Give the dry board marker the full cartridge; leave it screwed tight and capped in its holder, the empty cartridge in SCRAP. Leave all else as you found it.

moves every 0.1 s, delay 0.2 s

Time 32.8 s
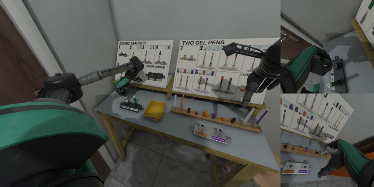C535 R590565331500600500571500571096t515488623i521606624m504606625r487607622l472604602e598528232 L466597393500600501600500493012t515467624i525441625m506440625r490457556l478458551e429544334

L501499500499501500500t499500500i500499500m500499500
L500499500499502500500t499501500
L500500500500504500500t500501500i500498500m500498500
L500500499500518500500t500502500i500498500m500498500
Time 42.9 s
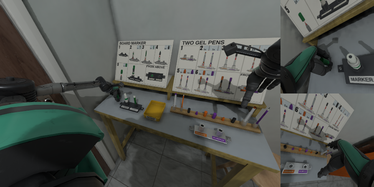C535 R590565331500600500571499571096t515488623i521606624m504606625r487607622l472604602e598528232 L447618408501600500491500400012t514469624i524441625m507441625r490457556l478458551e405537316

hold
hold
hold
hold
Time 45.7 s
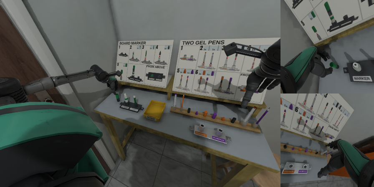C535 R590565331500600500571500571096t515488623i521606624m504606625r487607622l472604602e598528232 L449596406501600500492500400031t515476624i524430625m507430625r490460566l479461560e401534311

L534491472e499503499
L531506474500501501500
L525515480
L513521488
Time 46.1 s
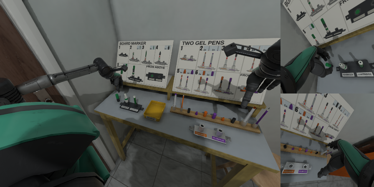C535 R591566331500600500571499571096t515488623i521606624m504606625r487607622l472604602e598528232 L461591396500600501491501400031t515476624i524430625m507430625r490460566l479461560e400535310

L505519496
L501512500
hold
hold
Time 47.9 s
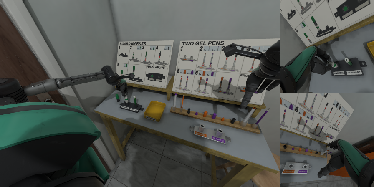C535 R591566331500600500571500571096t515488623i521606624m504606625r487607622l472604602e598528232 L466598394500600500491500400005t515466625i525444626m507447626r490460566l479461560e401535311

L500499500t501490496i498503497m499502497r500500497l501500497
L500493500t501489497i499506498m500504498
L500485500t501491498i498508498r500500497l501499497
L500473499t501492498r500500497
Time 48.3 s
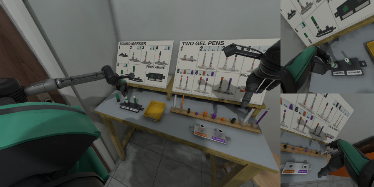C535 R591566331500600500571500571096t515488623i521606624m504606625r487607622l472604602e598528232 L466597394500600500491500400003t515463624i524443625m506448624r490460563l479461557e401535311

L500463499m500502499l500500498
L501454499r500500497l500500498
L504452497501501500500
L518464488506504499500m500501500r500499497l500499498
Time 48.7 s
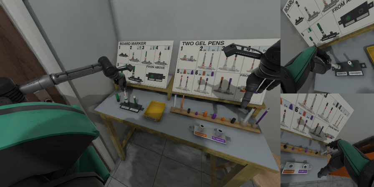C535 R591566331500600500571500571096t515488623i521606624m504606625r487607622l472604602e598528232 L466583394500600501491501400002t515463624i524443626m506449624r490460560l479461555e400534310

L533480478511507498500e497503496
L542494472515509498500e496504495
L543503470517510497500r499499498l500499498
L542514471520512495500
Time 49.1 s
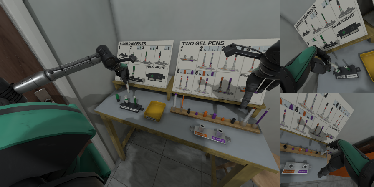C535 R591565331500600500571500571096t515488623i521606624m504606625r487607622l472604602e598528232 L477572386502599515482516403002t515463624i524443626m506449625r490459558l479460553e399534309

L539522473522513493500
L533530475521513492500i498508497r500498499
L527534479519513492500
L525536482518512492500
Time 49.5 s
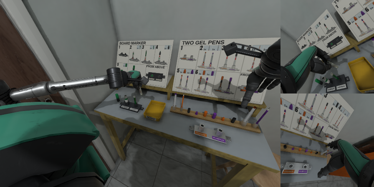C535 R590565331500600500571500571096t515488623i521606624m504606625r487607622l472604602e598528232 L494580376516589543469546417002t515463624i524443626m506449625r490458556l478459551e398534307

L524536482517511492500
L520530485515510492500
L515522489513509492500
L509513493509507495500
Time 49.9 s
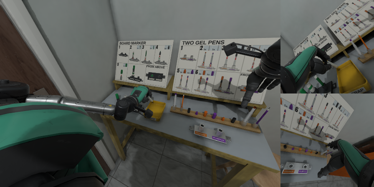C535 R590565331500600500571500571096t515488623i521606624m504606625r487607622l472604602e598528232 L505594369533574559463568436002t515463624i524444626m506449625r490457556l478459551e403537314

hold
hold
L500498500500500499500
hold
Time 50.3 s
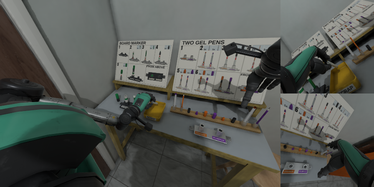C535 R590565331500600500571500571096t515488623i521606624m504606625r487607622l472604602e598528232 L507597367540567562463574444002t515463624i524444626m506449625r490457556l478459551e406539317

hold
L500509501m500499500l500499500
L500518502
L500522502
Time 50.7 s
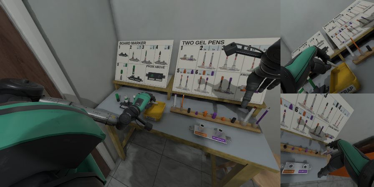C535 R590565331500600500571499571096t515488623i521606624m504606625r487607622l472604602e598528232 L507598368541567562464574444002t515463624i524444626m506449625r490457556l478459551e407539318

L500520501
L500511501
L499503500
L499500499500500501500
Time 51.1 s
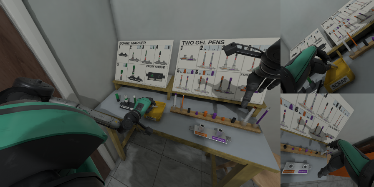C535 R590565331500600500571500571096t515488623i521606624m504606625r487607622l472604602e598528232 L507606368541567562464574444002t515463624i524443626m506448625r490457556l478458551e410541322

hold
hold
Lt501494498i499507498
Lt500498499i500502499
Lt500501500i500499500
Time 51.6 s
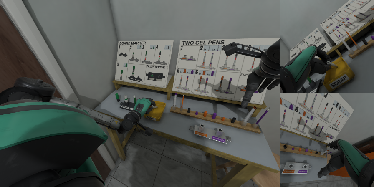C535 R590565331500600500571500571096t515488623i521606624m504606625r487607622l472604602e598528232 L507606368540567562463574444002t515463624i524443626m506448625r490457556l478458551e410541322

Lt500501500i499498500m500498500
Lt500502500i499498500m500497500
Lt500503500i499498500m500496500
Lt500506500i500494499m500492500r500501501l500501501
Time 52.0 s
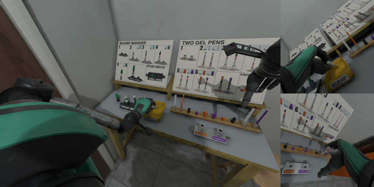C535 R590565331500600500571500571096t515488623i521606624m504606625r487607622l472604602e598528232 L507606368540567562463574444006t514465624i524441626m506447625r490457556l478458551e410541322

Lt501510500i500490499m500486500r500501502l500500503
Lr500502506l500501504
Lr500501504l501502506
Lr500503504
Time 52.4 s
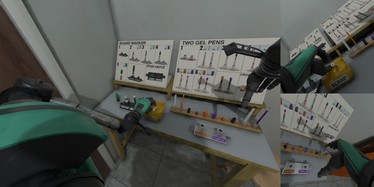C535 R590565331500600500571500571096t515488623i521606624m504606625r487607622l472604602e598528232 L507606368540567562463574444022t515472624i524434625m506436625r490458557l478458553e410541322

Lr500501505l500501502
Ll500500502
hold
hold
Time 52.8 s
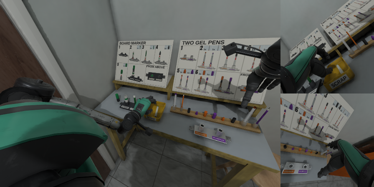C535 R590565331500600500571500571096t515488623i521606624m504606625r487607622l472604602e598528232 L507606368540567562463574444029t515475624i524431625m506431625r490461564l478460557e410541322

Lr500500501
L499498499l501501501
L495491497500499500500
L491482495499497501500
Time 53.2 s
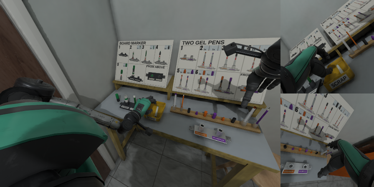C535 R590565331500600500571500571096t515488623i521606624m504606625r487607622l472604602e598528232 L507606368540567562463574444030t515476624i524431625m506431625r490460566l478460559e410541321

L490476500495492502500
L490474506492486504500
L491474510489482505500
L489476512487479505500
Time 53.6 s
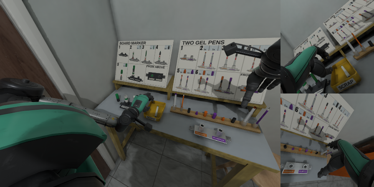C535 R590565331500600500571499571096t515488623i521606624m504606625r487607622l472604602e598528232 L503597369531572562468569435030t515476624i524431625m506431625r490460566l479461560e405538317

L487480514484476505500m500499500
L484484516482474504500
L482490519480472502500
L480494520479470500500
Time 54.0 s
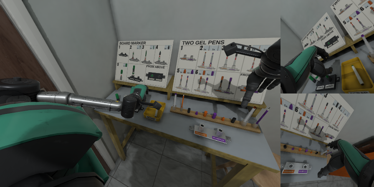C535 R590565331500600500571499571096t515488623i521606624m504606625r487607622l472604602e598528232 L496589374507586550490550414030t515476624i524431625m506431625r490460566l479461560e407538319

L479497521480471498500
L479499521481472497500
L479503520483475496500
L481507518486477495500
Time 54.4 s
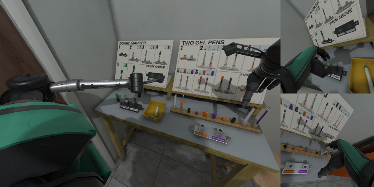C535 R590565331500600500571499571096t515488623i521606624m504606625r487607622l472604602e598528232 L487588381494597522529523407030t515476624i524431625m506430625r490460566l479461560e414538325

L486513513489480494500
L492517507491484495500
L497519503494490497500
L499518501497495498500
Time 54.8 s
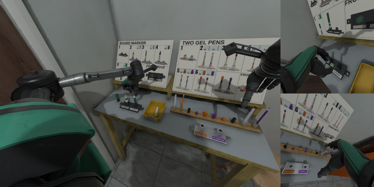C535 R590565331500600500571499571096t515488623i521606624m504606625r487607622l472604602e598528232 L481594386498600502556503417030t515476624i524431625m506430625r490460566l479461560e418538328

L499511500
hold
hold
hold
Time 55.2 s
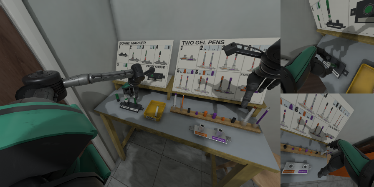C535 R590565331500600500571500571096t515488623i521606624m504606625r487607622l472604602e598528232 L481599386500600499560499420030t515476624i524431625m506430625r490460566l479461560e419539329

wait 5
L501499499t500496500i500504500m500504500
L502499499
Lt500496500i500504500
Lt500496500i500504500m500504500
Li500504500m500504500
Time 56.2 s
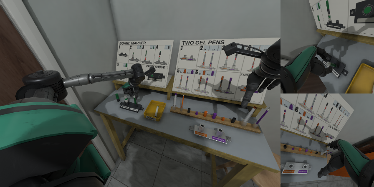C535 R590565331500600500571500571096t515488623i521606624m504606625r487607622l472604602e598528232 L481599386500600500560500420023t515472624i524434625m506434625r490460566l479461560e419539329

Lt500497500i500504500
Lt500497500i500505500m500504500
Lt500497500i500505500m500504500
Lt500497500i500505500m500504500
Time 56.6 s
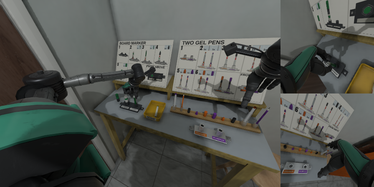C535 R590565331500600500571500571096t515488623i521606624m504606625r487607622l472604602e598528232 L481599386500600500560500420015t515468624i524439625m506438625r490460566l479461560e419539329

Lt499496500i500505500m500504500
Li500505500m500504500
Lt500496500i500505500m500504500
Lt500499500i500501500m500500499
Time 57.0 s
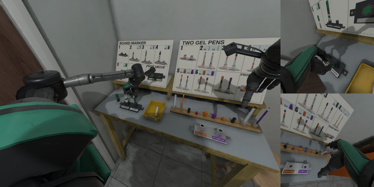C535 R590565331500600500571500571096t515488623i521606624m504606625r487607622l472604602e598528232 L481599386500600500560500420006t515465624i524445626m506443625r490460566l479461560e419539329

Lt501494498i499502499m500501499r500499499l500500499
Lt501490496i499503498m500503498r500500497l500500497
Lt501492497i499503498m500503499l501500497
Lt501494499m500504499r500500497
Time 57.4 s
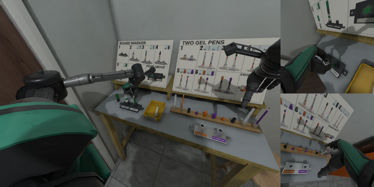C535 R590565331500600500571500571096t515488623i521606624m504606625r487607622l472604602e598528232 L481599386500600500560500420004t515464624i524446626m506443625r490460565l479461559e419539329

Li499504499r500500497l501499497
Lr500500497
Lr500500497
Li499503499r500499498l500499498
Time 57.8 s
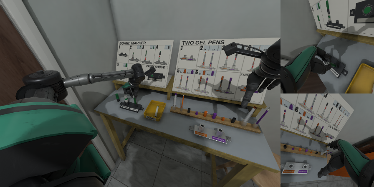C535 R590565331500600500571500571096t515488623i521606624m504606625r487607622l472604602e598528232 L481599386500600500560500420004t515464625i524446625m506443625r490460561l479460555e419539329

L500499500
L500494500
L500486500r499499499
L500473499
L499462500
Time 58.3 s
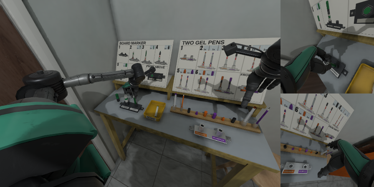C535 R590565331500600500571500571096t515488623i521606624m504606625r487607622l472604602e598528232 L481596386500600500560500420004t515464625i524446626m506443625r490459559l479459553e419538329

L492455503
L483456507
L472471512t501493497r500499499l500500499
L465488516t501492497r500499498
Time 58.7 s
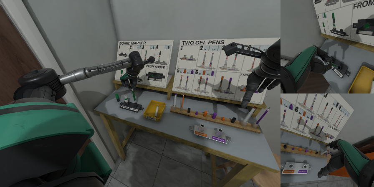C535 R590565331500600500571500571096t515488623i521606624m504606625r487607622l472604602e598528232 L479580387500600500560500420004t515464625i524446626m506443625r490459559l479459553e417536327

L470501514m499504498l500499499
L481507509i499504499
L491506504r500499499
Lm500504498l500500499
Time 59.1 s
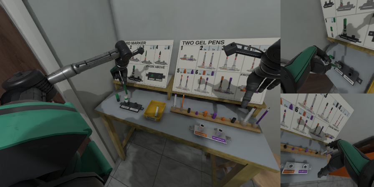C535 R590565331500600500571500571096t515488623i521606624m504606625r487607622l472604602e598528232 L467576393500600499560499420004t515463624i524446626m506443625r490458557l478459552e412536323

L500499500501500500500t500494498
Lt500495499i500503499m500503499l501500500
Lr500500501
Lm500503499l501500501
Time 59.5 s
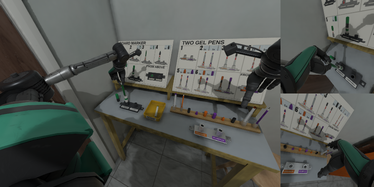C535 R590565331500600500571500571096t515488623i521606624m504606625r487607622l472604602e598528232 L465577394500600500560500420004t515464624i523446626m506444625r490457557l478458551e411536322

hold
hold
L501501500
L502502500502500501500
L502503500
